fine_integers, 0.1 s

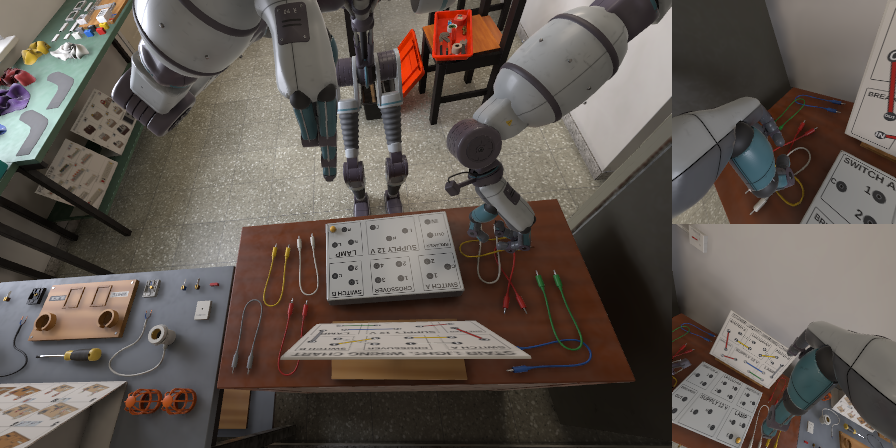R 697 -81 482, 0 0 -100, 100 0 0, 83, tips 21 -14 152, 22 126 154, 8 54 93. L 728 233 106, 19 -13 -97, -53 -85 1, 7, tips 24 -38 133, 27 -77 135, 8 -54 92. Base. Camera 1030 -27 799, -49 -12 -86, 3 99 -16
69748,-8068,48215,-22219,-22201,14,8327,2138,-1379,15184,2186,12550,15409,832,5426,9305,72759,23324,10611,29342,-8305,3333,689,2408,-3812,13252,2653,-7675,13465,836,-5405,9189,0,0,0

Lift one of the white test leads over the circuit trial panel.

69753,-8044,48232,-22209,-22195,0,8370,2125,-1353,15192,2169,12951,15255,820,5425,9332,74333,22589,5393,29794,-7779,3153,669,2445,-3842,13286,2626,-7756,13510,831,-5414,9219,1,1,-3
